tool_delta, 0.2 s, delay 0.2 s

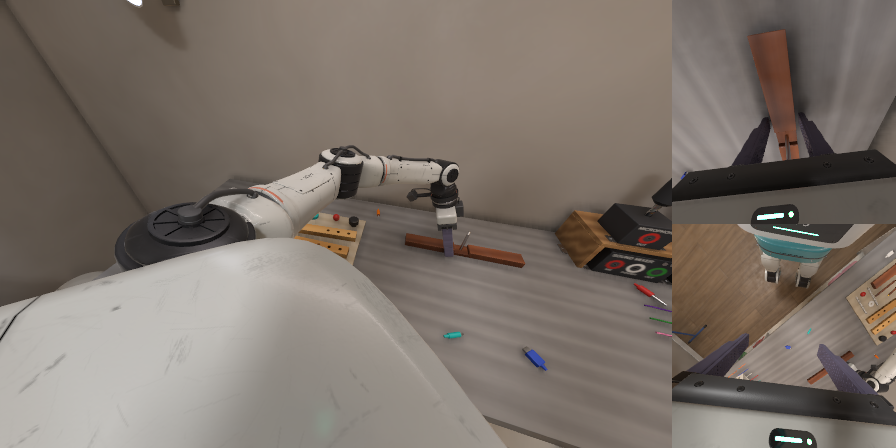R 271 55 49, 0 100 0, -42 0 91, 128. L 358 514 502, 32 94 -9, 29 0 96, 53. Base. Head 65 40. Camera 529, 0 64 76, 100 0 0

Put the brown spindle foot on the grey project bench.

R500500500 L500500501500499500477 B500500500
